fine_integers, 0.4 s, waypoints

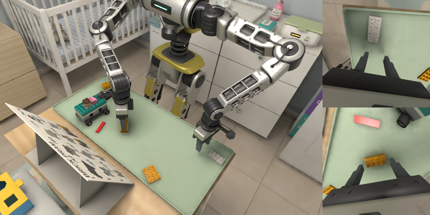R 428 109 53, 0 0 -100, -64 -77 0, 76. L 275 429 48, 0 0 -100, 100 -6 0, 44. Base. Camera 789 657 787, -52 -48 -71, -71 71 4
42790,10876,5259,29507,-10667,30,7552,27469,42918,4777,22891,21450,5,4373,0,0,0

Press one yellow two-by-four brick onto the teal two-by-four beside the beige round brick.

42804,10854,5231,29516,-10678,34,7552,25732,46686,3926,21953,22523,-2,4373,-4,7,1
